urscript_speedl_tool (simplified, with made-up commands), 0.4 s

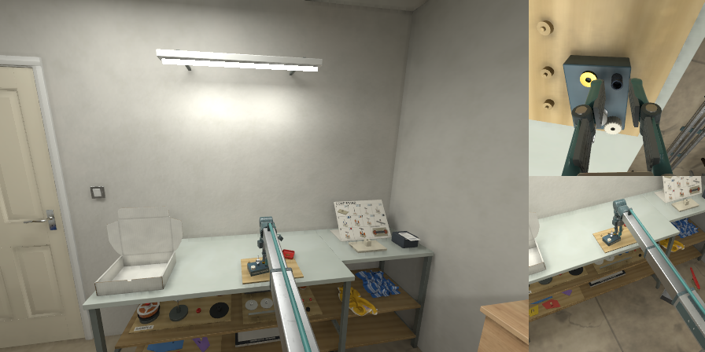R 9 686 1044, 0 100 0, 42 0 -91, 25. Base. Camera 765, 0 18 98, 100 0 0

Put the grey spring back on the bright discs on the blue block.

speedl(in_tool([0.000, 0.000, 0.023, 0.00, 0.00, 0.00]), a=5)
rq_move(188)
set_base([0.000, 0.000, 0.000])
